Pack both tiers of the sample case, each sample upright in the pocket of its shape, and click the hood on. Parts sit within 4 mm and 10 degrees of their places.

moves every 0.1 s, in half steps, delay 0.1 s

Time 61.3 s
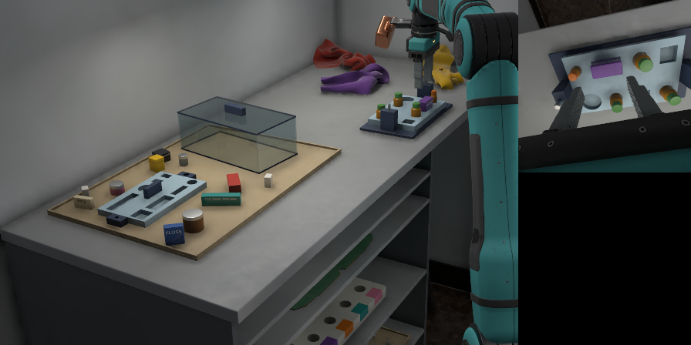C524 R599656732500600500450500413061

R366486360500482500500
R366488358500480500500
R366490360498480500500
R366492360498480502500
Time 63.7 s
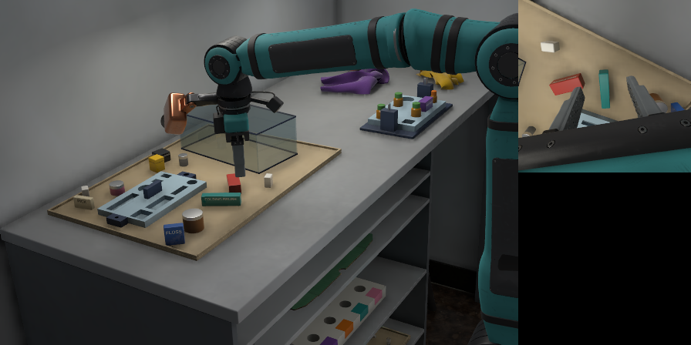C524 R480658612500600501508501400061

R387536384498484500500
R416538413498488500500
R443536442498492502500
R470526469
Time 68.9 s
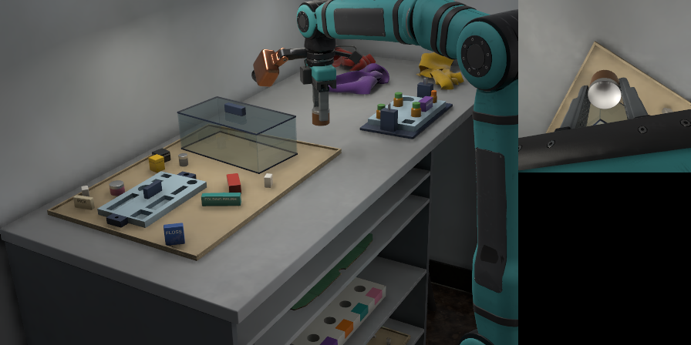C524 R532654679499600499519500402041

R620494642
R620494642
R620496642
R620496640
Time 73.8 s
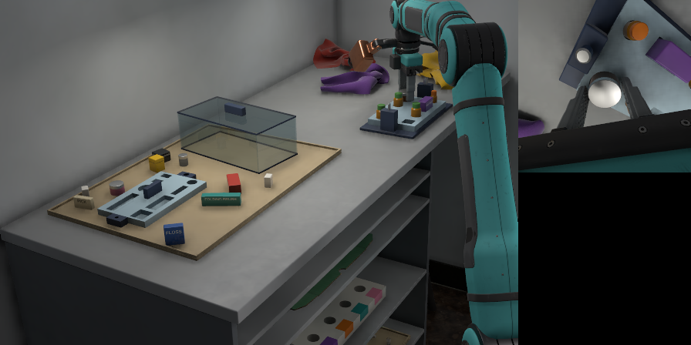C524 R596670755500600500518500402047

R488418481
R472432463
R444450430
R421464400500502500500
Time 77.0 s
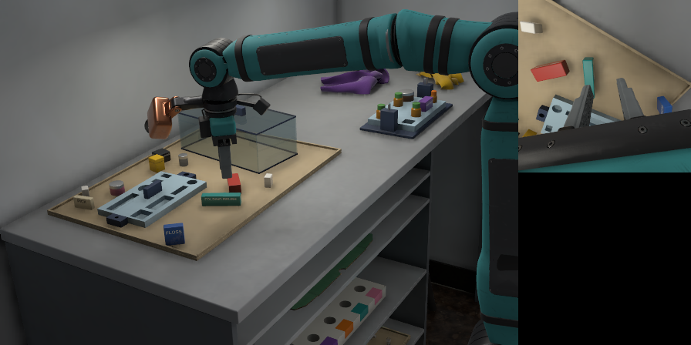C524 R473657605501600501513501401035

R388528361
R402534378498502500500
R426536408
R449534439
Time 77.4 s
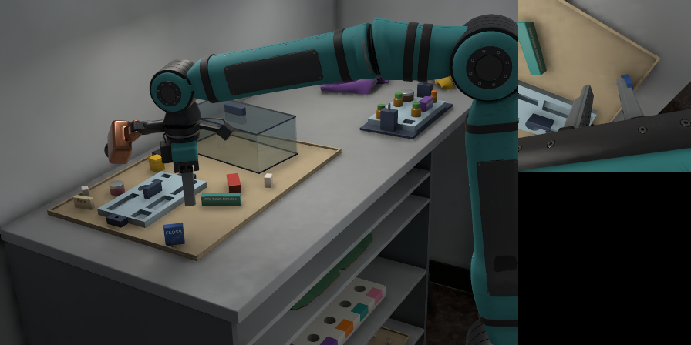C524 R456661584500600501512501401035

R472524467
hold
hold
R500500498
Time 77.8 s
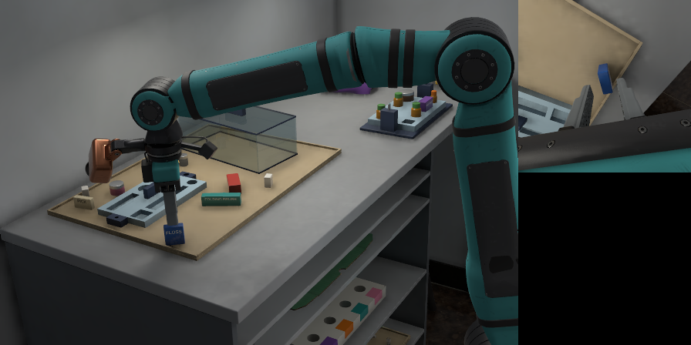C524 R450665577501600500511500401035

hold
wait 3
R504498504
hold
hold
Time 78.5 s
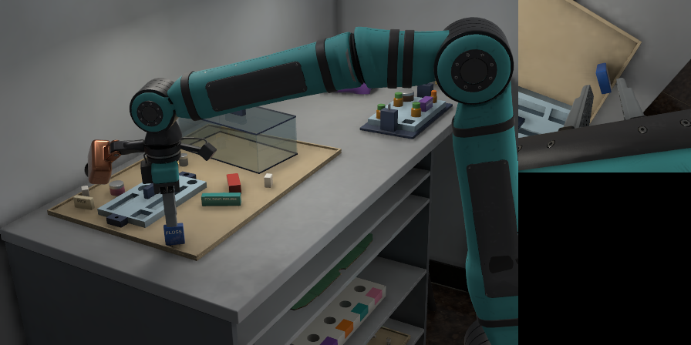C524 R450666577500600500511500401035

hold
hold
R502514500
R502530500
R502542500
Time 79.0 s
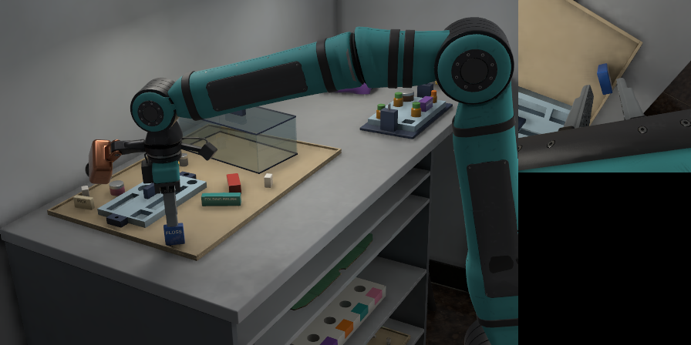C524 R450666577500600500511500401035

R502542500
R504532500
R504522500
R502512500
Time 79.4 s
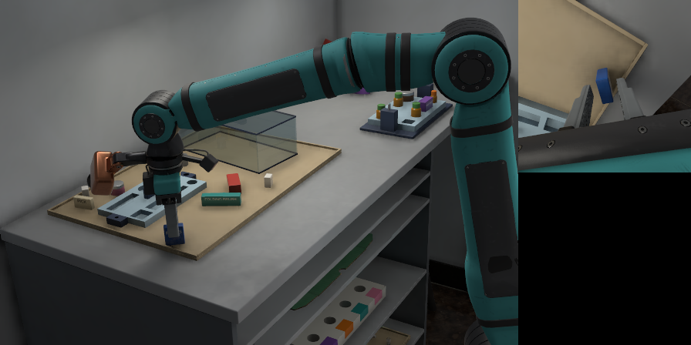C524 R450672577500600500511500401035

hold
hold
R502498500500500502475
hold
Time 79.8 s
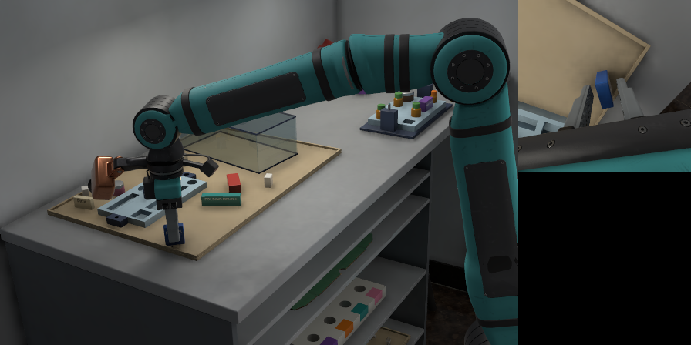C524 R450674577500600500511500401031

hold
hold
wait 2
R505484506
R511472513500498500500
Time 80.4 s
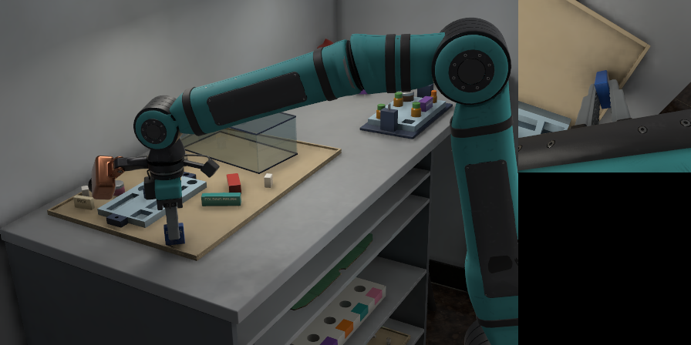C524 R450674577500600500511500401015

R530452533500496500500
R551440559500492500500
R578436590500486500500
R597438614500482500500
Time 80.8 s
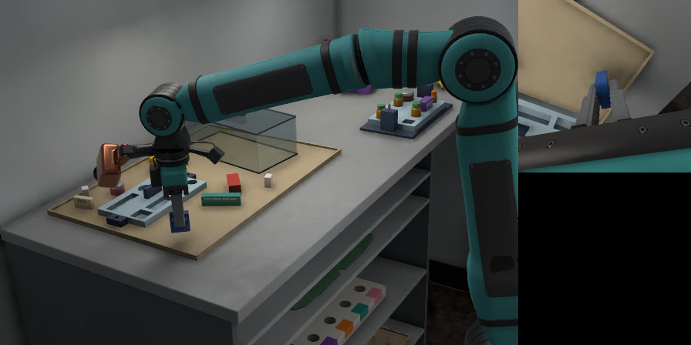C524 R454668582500600500514500401015

R611448629502480500500
R615456636502478500500
R620464640502478498500
R622470642502478498500
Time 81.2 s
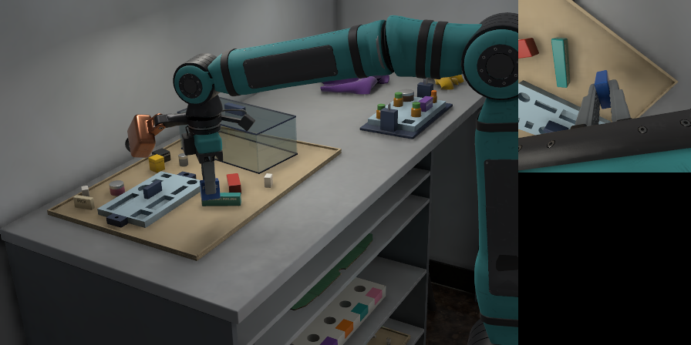C524 R469660600499600500524500403015

R622476644502478498500
R622478644502478500500
R622480644502478500500
R622482642502478498500
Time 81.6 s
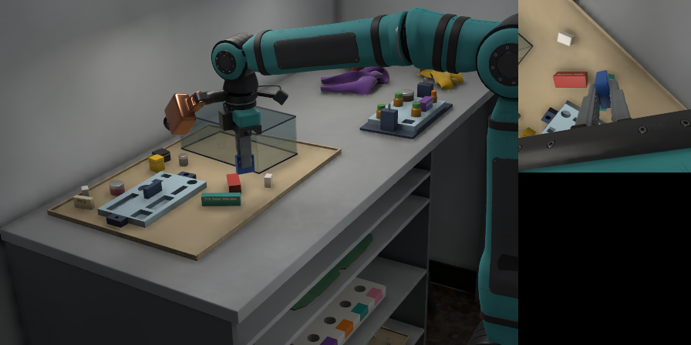C524 R487657621499600500535500406015

R622484644502476498500
R622486644502476498500
R622486644502476498500
R622488644502478498500
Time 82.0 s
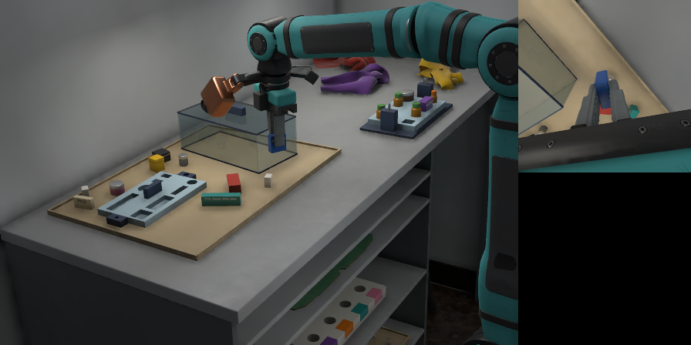C524 R507654645499600500547500412015

R622490644502478498500
R622492644502478498500
R622492644502478498500
R624494641502478498500
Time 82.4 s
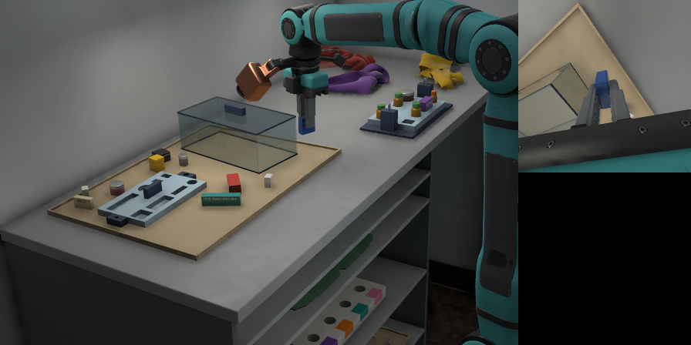C524 R523653664499600500556500417015

R622494644500478500500
R622496644500478500500
R622496644502478498500
R622496644502476498500
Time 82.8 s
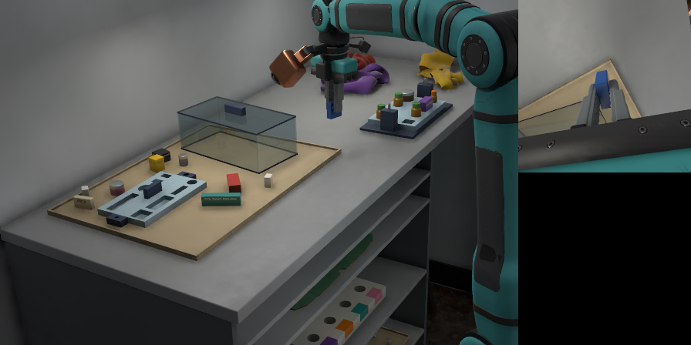C524 R541653685499600499565500424015

R622498642502476498500
R622498642502478498500
R622500644502478498500
R622500642502478498500
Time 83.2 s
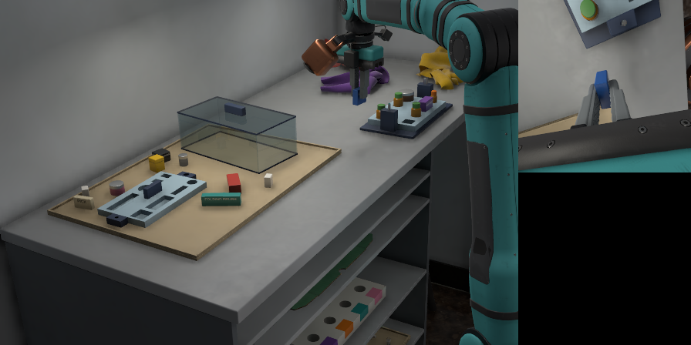C524 R561652709499600499575500433015

R613502632502480498500
R601502618502482498500
R578502592502486498500
R557502564500488498500
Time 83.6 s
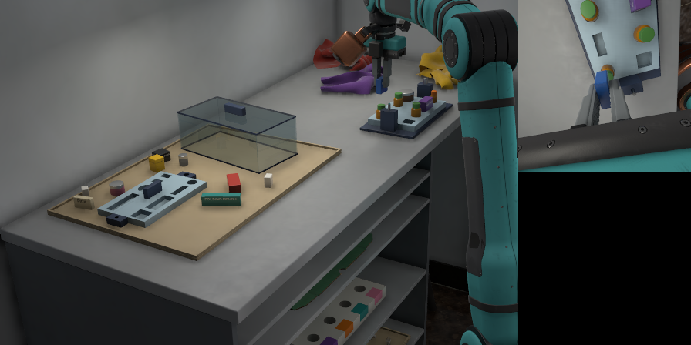C524 R575653726499600500580500440015

R534502537
R518500518500496500500
hold
hold
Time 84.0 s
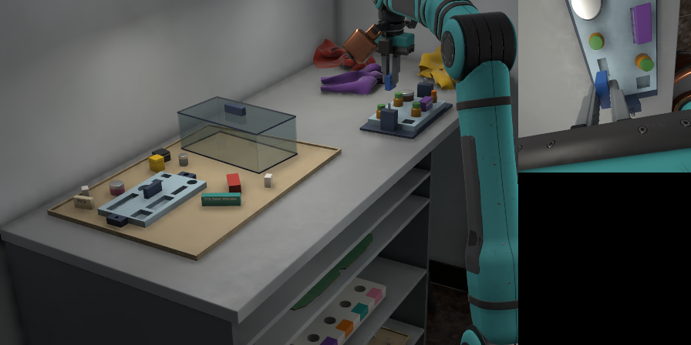C524 R581653733500600499583500444015

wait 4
R500496496
R499496494
hold
hold
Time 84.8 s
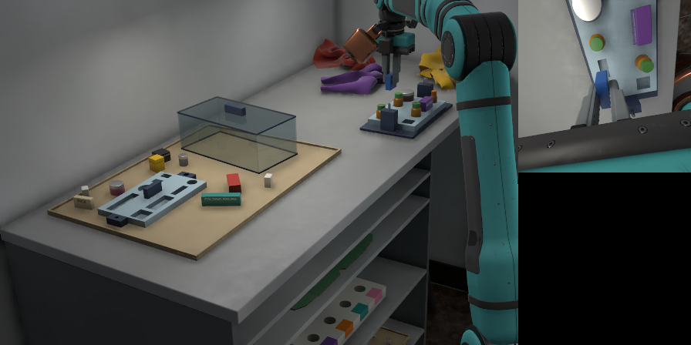C524 R581653733500600499583500444015

R500496496
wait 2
R500510498
R500524498
R500544498
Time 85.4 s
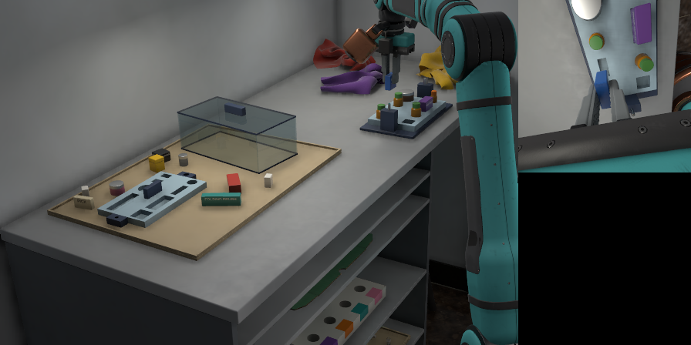C524 R581653732500600499583500444015

R500556498
R500564498
R500564498
R500558498
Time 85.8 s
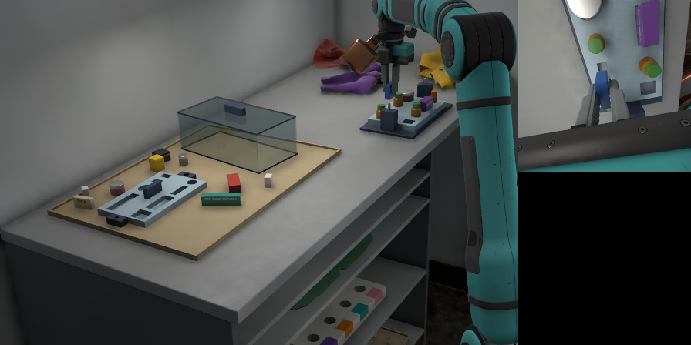C524 R581662733500600499583500444015

R502548496
R502538496
R502528498
R500518498
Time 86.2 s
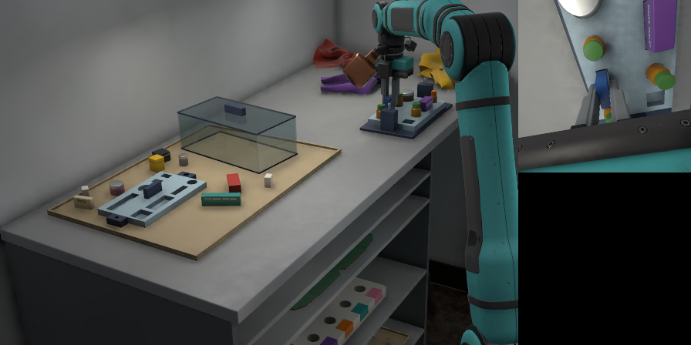C524 R581670732500600499583500444015

hold
hold
hold
hold
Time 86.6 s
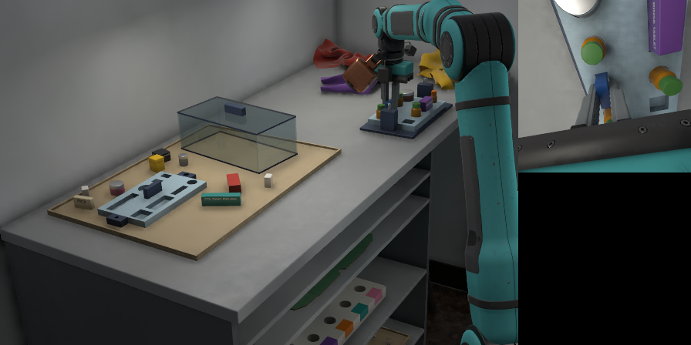C524 R580672733500600499583500444015

R502496498500500500510
R502496498500500500506
hold
hold
hold
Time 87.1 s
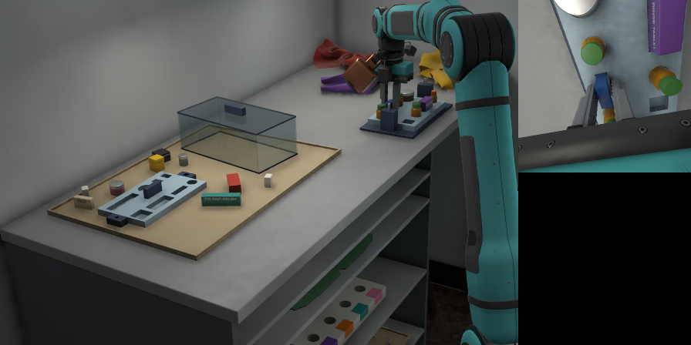C524 R581672733500600499583500444021

hold
R500484496
R500466496502500500525
R500434496
R498406496
R479390488
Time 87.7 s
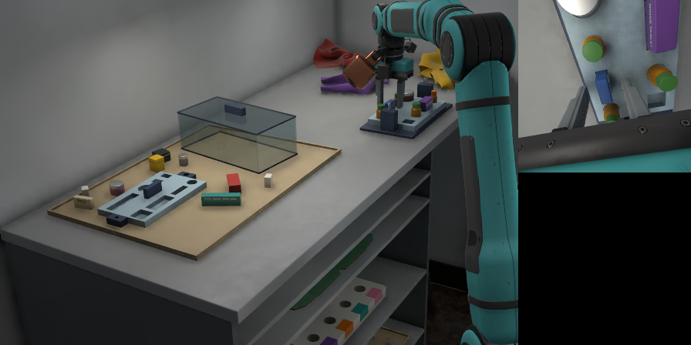C524 R580667733500600500583500444046

R453388477500502500500
R415398459
R381412443500504500500
R356428433500506500500
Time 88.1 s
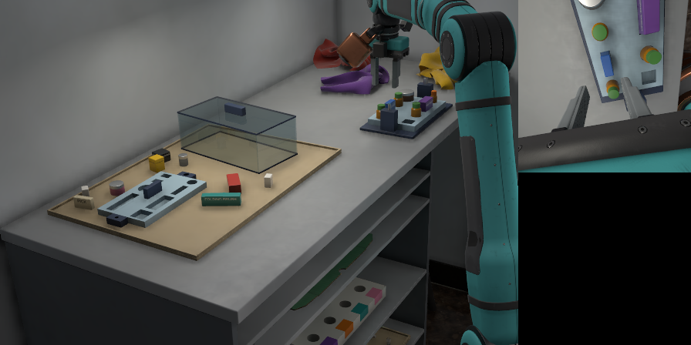C524 R573651729500600500582500443046

R341444427
R335456424500506500500
R333464422500506502500
R330472420500506502500
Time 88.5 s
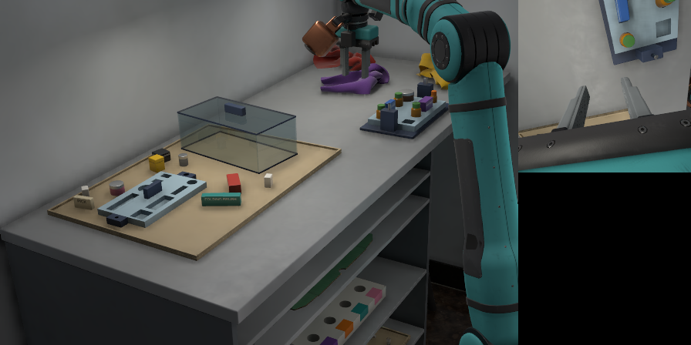C524 R550643719501600500581500441046

R331478422500506502500
R329486422500506502500
R328490420498506502500
R328494420498506502500
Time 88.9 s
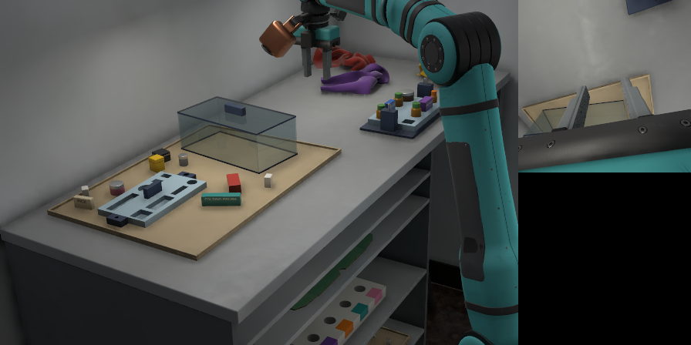C524 R528640709500600500579500438046

R328498420
R328502420500506502500
R328508420
R328512420500506500500
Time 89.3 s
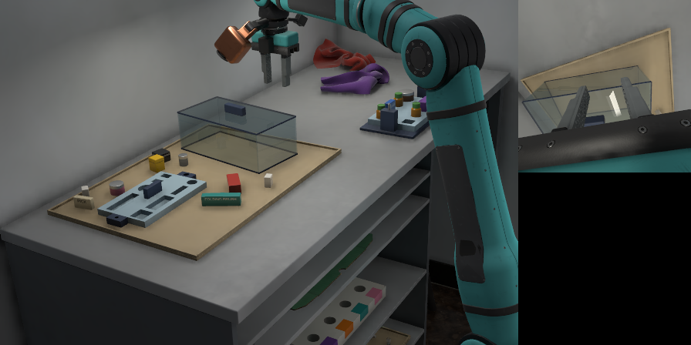C524 R502640698500600500577500436046

R328516420500506500500
R329522422500506500500
R329528422500506502500
R331536424500506502500
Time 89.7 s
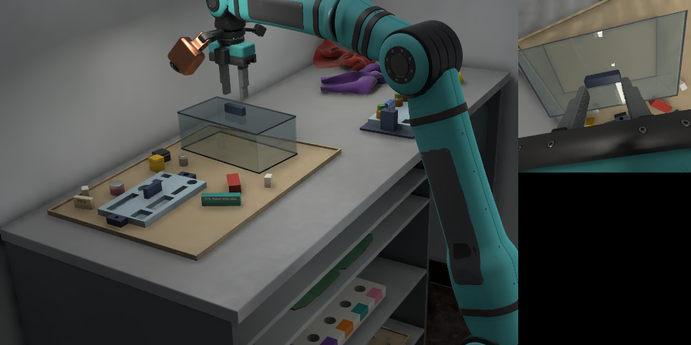C524 R473642686501600500575500433046

R333544424
R337558425500506502500
R345570428
R366586438500504502500
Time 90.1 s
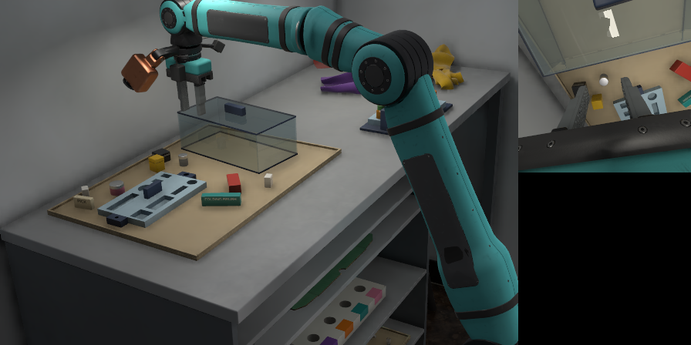C524 R452648676501600500573500432046

R392594449498504502500
R430586467
R460568480
R483542490
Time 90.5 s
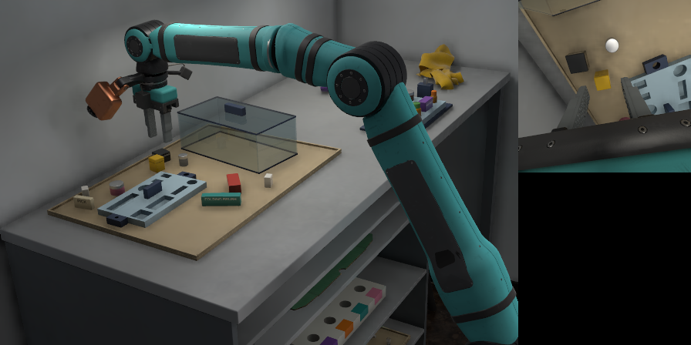C524 R433661668500600500571500430046

hold
hold
hold
hold
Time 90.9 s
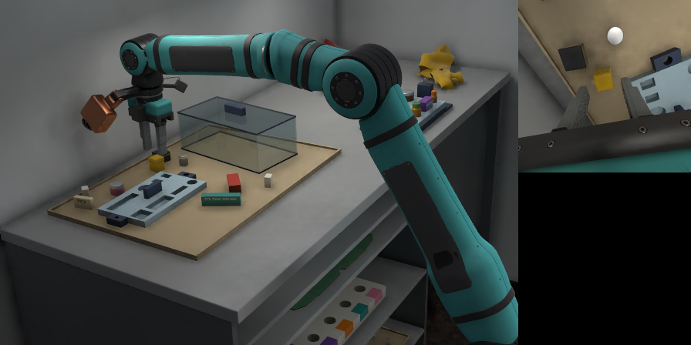C524 R431666667500600500571500430046

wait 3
R502498500
hold
hold
R502512500502502500500
R502528500
R502538500500504500500
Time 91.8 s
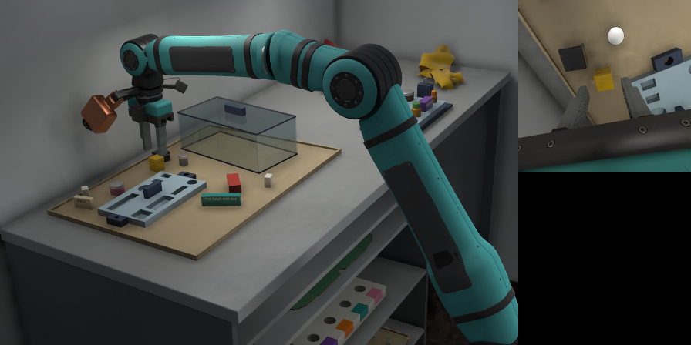C524 R431667667500600500571500429046

R500540500500502500500
R502530500
R502520500
R502510498
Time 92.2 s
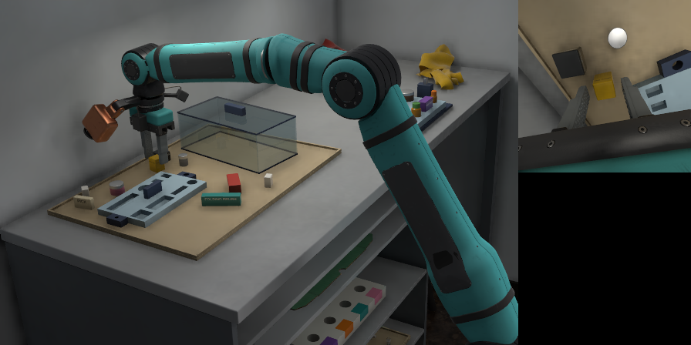C524 R431673667500600500570500429046

hold
hold
R500498498500500500475
hold
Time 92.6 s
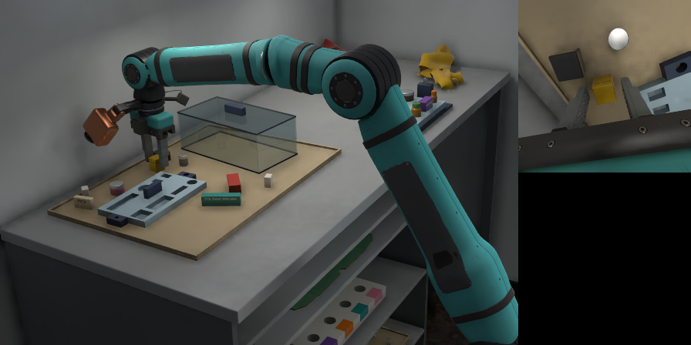C524 R431674667500600500570500429046

hold
hold
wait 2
R504484500
R506464499
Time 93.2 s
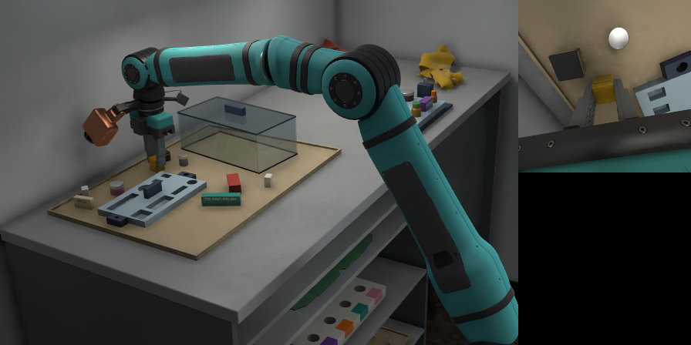C524 R431674667500600500570500429026

R519430504
R537400508
R570378518500498500500
R602370527500496500500
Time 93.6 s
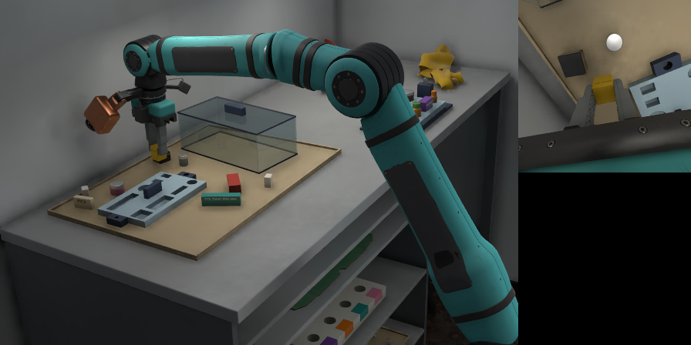C524 R434665668500600500570500429026

R631378536
R649392540500494500500
R664410544
R672424546500494498500
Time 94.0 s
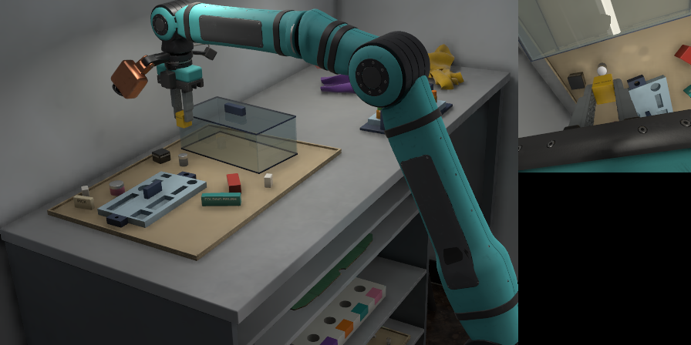C524 R452647673499600500572500430026

R678438547500494498500
R680448549500494498500
R682458548502494498500
R684466548502494498500
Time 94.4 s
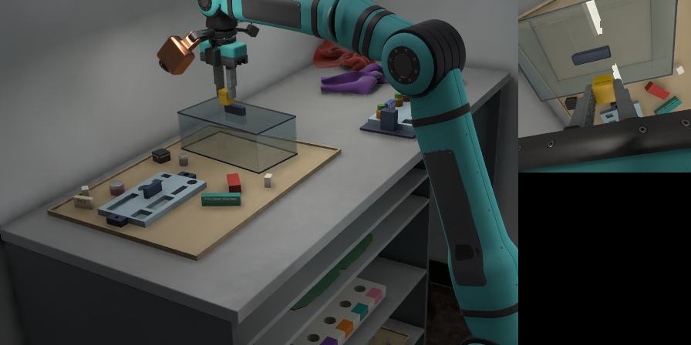C524 R478638681499600499574500433026

R685472550502494498500
R687480550500494498500
R687484550500494500500
R687492550500494500500
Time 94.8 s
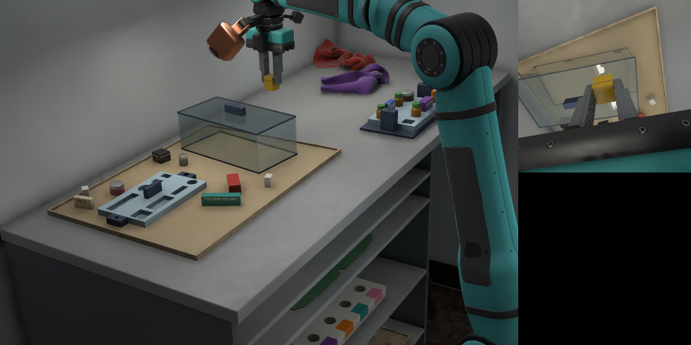C524 R509634689499600499576500436026

R687496550502494500500
R687502550502492498500
R687506550
R689514550500494498500
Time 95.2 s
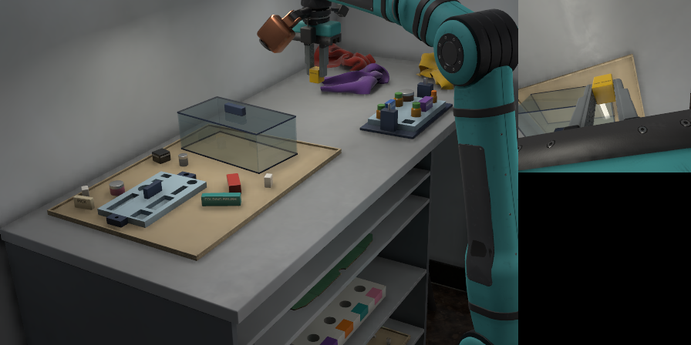C524 R533634696499600500579501438026

R687520550500494498500
R687528550500494498500
R683540550502494498500
R678550549502494498500
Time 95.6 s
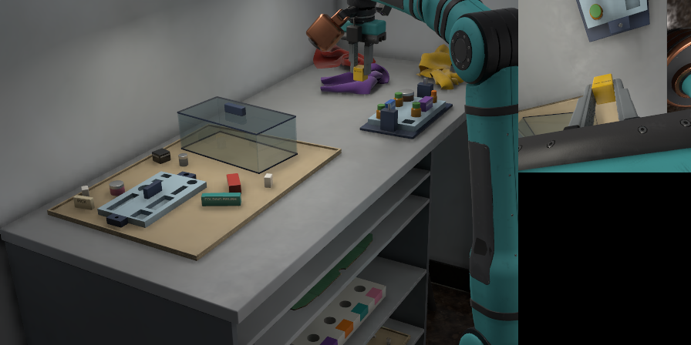C524 R564638705499600499581501441026

R660566543502494498500
R637576535
R595572524
R560562514500498498500
